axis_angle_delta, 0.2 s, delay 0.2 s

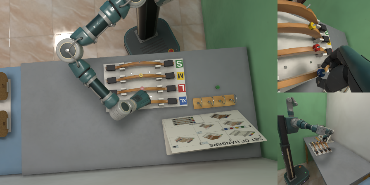R 440 -309 894, 25 12 -96, -40 92 1, 14, tips 15 26 124, 15 68 125, 7 43 71, -10 41 62, -21 39 56. Base. Camera 540 -372 2119, -12 5 -99, 44 90 -1

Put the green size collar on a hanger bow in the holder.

position: 0.0 -0.1 0.6; gripper: 1.4; thumb: 0.0 0.0 0.0; index: 0.0 0.0 0.0; middle: -0.1 0.1 0.3; ring: 0.0 0.0 0.2; little: 0.1 0.0 0.3
base: 0.0 0.0 0.0
